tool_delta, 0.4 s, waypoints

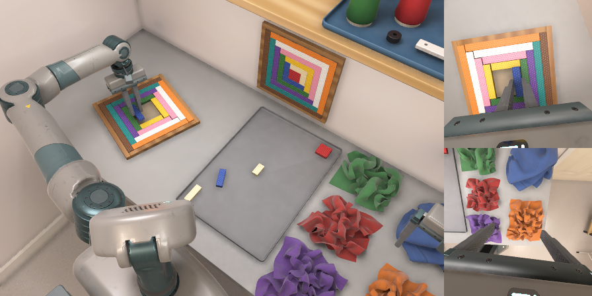R 451 890 330, 0 100 0, 72 0 -70, 128. L -320 1121 981, 7 99 -11, -83 0 -55, 21. Camera 1172, -1 81 59, 100 1 0

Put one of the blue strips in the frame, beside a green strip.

R500500500500500500500 L494500514500500500479
